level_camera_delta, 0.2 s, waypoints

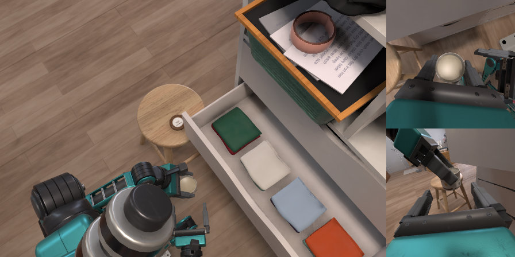R -84 1131 187, -7 9 99, 100 0 7, 94. L -83 1114 262, 57 82 4, 7 0 -100, 63. Camera 1721, -6 92 39, 100 6 0

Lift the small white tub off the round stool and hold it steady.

R499501515 L500500500500500500490
